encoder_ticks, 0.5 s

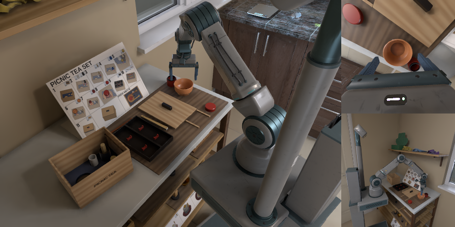R joints -4 46 -28 89 27 51 7, 617 -142 107, 1 1 -100, 65 76 1, 110. Torso joints 596. Base. Camera -226 583 892, 59 -44 -68, -62 -78 -3
2003,2577,1731,3061,2352,2625,2124,110,596,0,0,2048

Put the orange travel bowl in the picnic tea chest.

2008,2582,1732,3056,2353,2622,2121,110,596,0,0,2048
